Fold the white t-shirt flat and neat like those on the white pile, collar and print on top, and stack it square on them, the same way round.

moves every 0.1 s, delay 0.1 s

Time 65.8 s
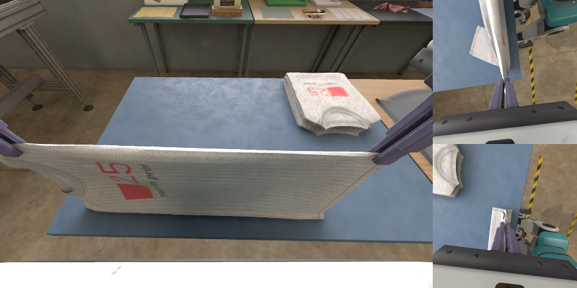C553 R570561288500600500498500400005e632514250 L415561293500600500497500400005e366521243 E500553

R500506510 L499506510
R500505513 L500505513
R501505515 L500505515
R501506516 L500506516
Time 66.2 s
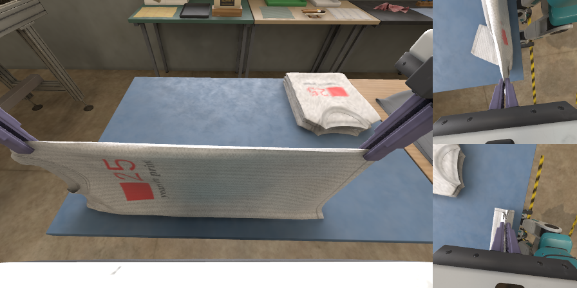C553 R570564292500600500498500400005e632514253 L415564297500600500497500400005e367521245 E500553

R500507516 L500507517
R500507517e496496506 L500507517
R500509516500500500500 L500509516500500500500
R500510516499500500500 L500511516499500500500
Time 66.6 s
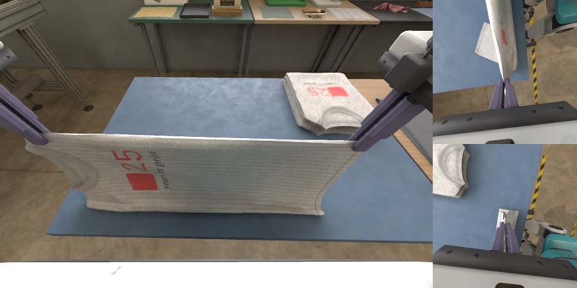C553 R571567299500600500498500400005e630513256 L415567304500600499497499400005e368520250 E500553

R500512516 L500512516
R500513517499500500500 L500513517499500500500
R500514517498500500500 L499514516498500500500e506496513
R501515517498500500500 L499514516498500500500e506495512
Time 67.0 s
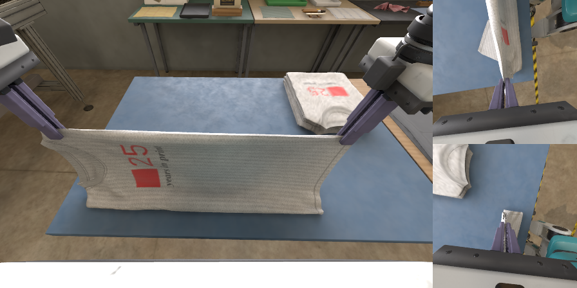C553 R571572306500600498498498400005e628514260 L415572311500600497497497400005e370519255 E500553

R500515517498500500500 L500515517498500500500
R500515516498500500500 L500515516498500500500
R500515516498500500500 L500516516498500500500
R500516516498500500500 L500516516498500500500
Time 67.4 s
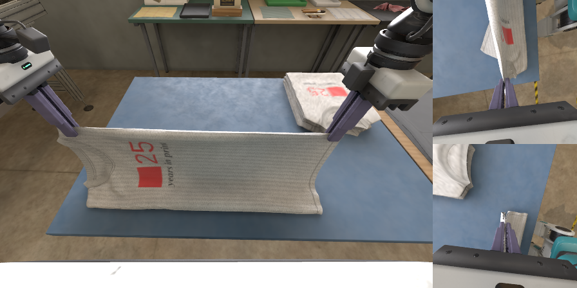C553 R571579314500600494498494400005e625515266 L415578318500600493497493400005e373518261 E500553

R500517516498500500500 L500517516498500500500
R500517516498500500500 L499517516498500500500
R501517515498500500500 L499517516498500500500
R501517515498500499500 L500517515498500500500
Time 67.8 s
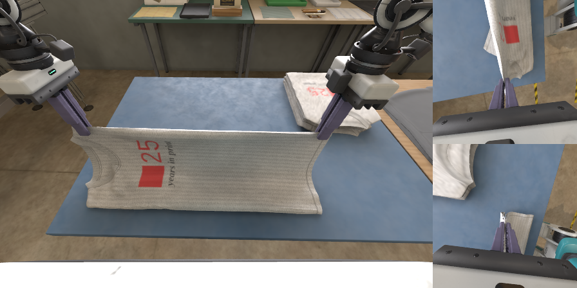C553 R571586321500599490498490401005e621517272 L415586325500599489497489401005e377519268 E500553

R500517515498500499500 L500517515498500501500
R500517515498500500500 L500517515498500501500
R500517515498500500500 L500517514498500500500
R500516514497500500500 L500516514497500500500
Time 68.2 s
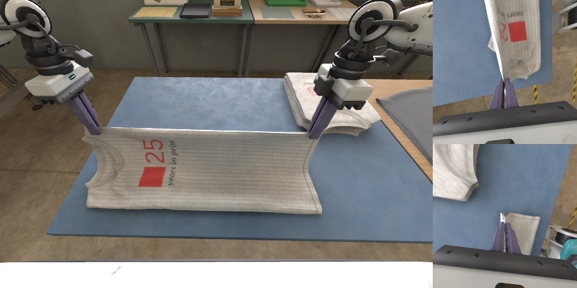C553 R571594327500599486498486401005e617519278 L416593332500599485497485401005e382521275 E500553

R500516514497500500500 L500516514497500500500
R500516514497500500500e487504512 L500516514497500500500
R500516513497500500500 L500516513497500500500
R500515513498500500500 L500515512498500500500
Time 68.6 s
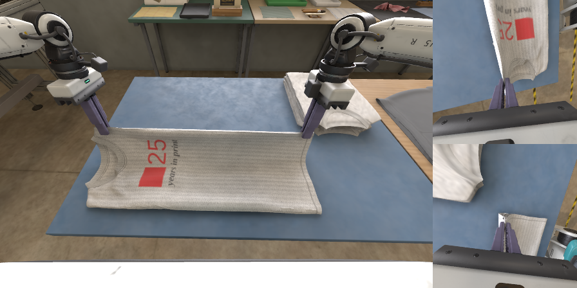C553 R571601333500598481498481402005e611522284 L416601338500598480497480402005e388524282 E500553

R500515512498500500500 L500515512498500501500
R500513512498500500500 L500514512498500501500
R500513511498500499500 L500513511498500500500
R499513511498500499500 L500512511498500500500
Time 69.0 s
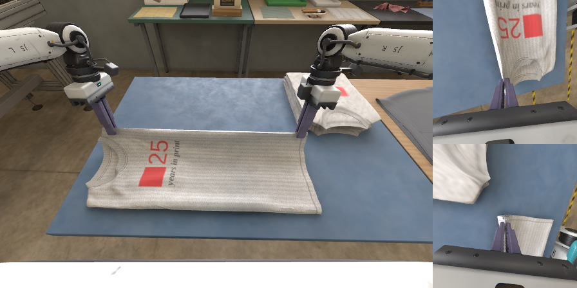C553 R571607339500597476498476403005e605526290 L416607343500597476497476403005e395528289 E500553

R500512510498500500500 L500512510498500500500
R500511509498500500500 L500511510498500500500
R500510509498500500500 L500510509498500501500
R499509508 L500510508
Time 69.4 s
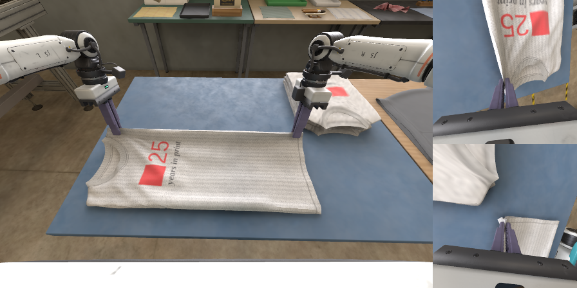C553 R571612343500596473497473404005e599530294 L416612348501596472497472404005e402532294 E500553

R500508508499500500500 L500509507499500501500
R500508506 L500507507499500500500
R500507505499500499500 L500506506499500500500
R500505505 L500505504
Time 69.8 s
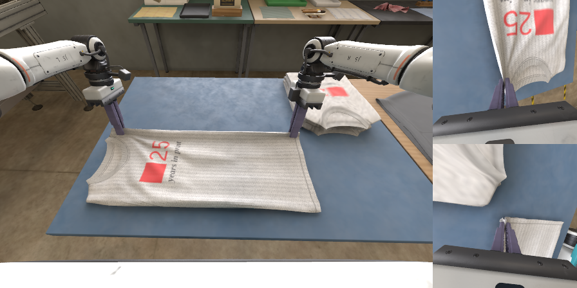C553 R570616346500596471498471404005e593534297 L416616351500595470497470405005e410537298 E500553

L500503503
R500501501
hold
hold
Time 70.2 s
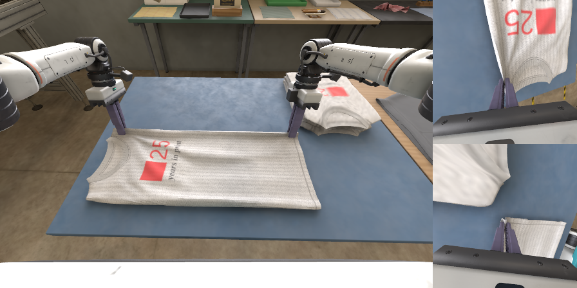C553 R570618348501595470497470405005e591536298 L416618352500595470497470405005e413539299 E500553

hold
L500500500499500500500
hold
R499501501 L502501500
R498501501499500501521 L502501501500500500521
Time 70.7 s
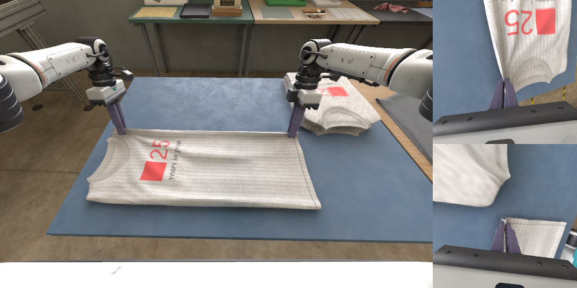C553 R570618348501595470497470405005e591535298 L416618352500595469497469405005e414539300 E500553

hold
R499501500500500500500
L500500500
hold
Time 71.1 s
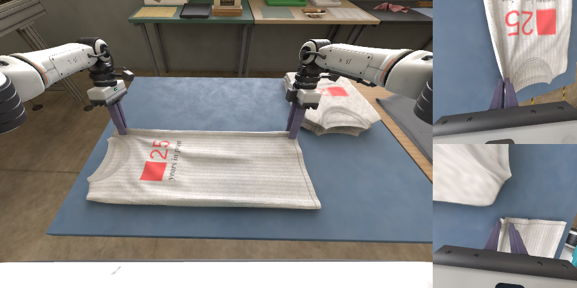C553 R570618348500595469497469405026e590536298 L417618352500595469497469405006e415539300 E500553

hold
R500498501 L500499500
R500494502501500500500 L500495502501500500500
R500490503503500500500 L500489504503500500500
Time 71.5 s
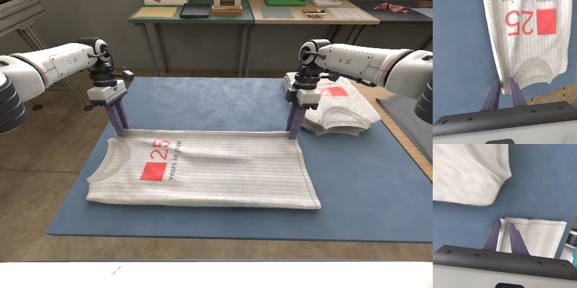C553 R570618348500595469497469405026e590536298 L417618352500595469497469405026e415539300 E500553

R500485505505500500500 L500485505505500500503
R500481506507500500506 L500482505507500500506
R500479506507500500500 L500479506507500500500
R500482504506500500500 L500481504506500500500
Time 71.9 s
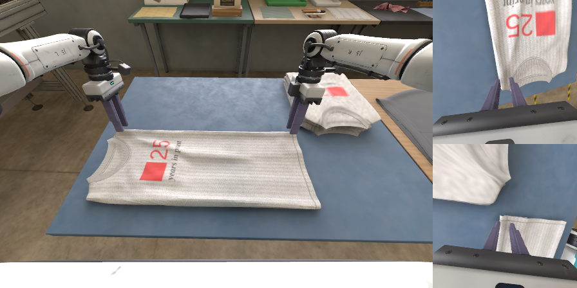C553 R570612350500597476497476403026e594531297 L417612354500597476497476403026e408534297 E500553

R500490502 L500490502
hold
hold
hold
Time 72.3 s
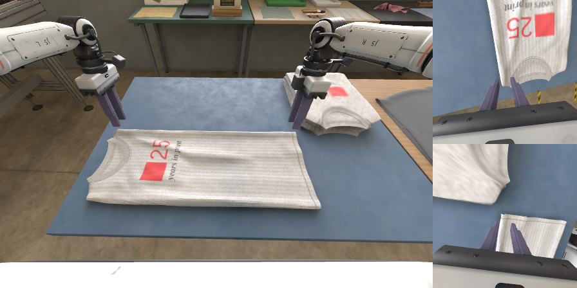C553 R570607351500598482497482402032e597528295 L417607356500598481497481402032e404530295 E500553

hold
L500500500
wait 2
R499498498500502500500 L502498500500498500500e501496500
R497496495500504500503 L504496500501496500503e498494498
R496495493501506500500 L506494499501494500500e498493499
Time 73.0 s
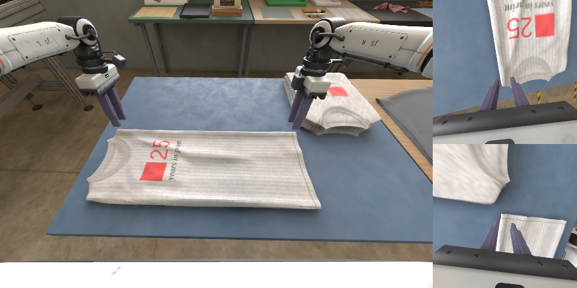C553 R570607351500598481496481402032e597528295 L417607356500598481498481402032e405530295 E500553

R495494492501507499504 L507494499501492501504e498495499
R494493491501509499500 L509493499501491501500
R492493490501510499500 L510493499501491501500
R491493488501511499500 L512493499501490501500
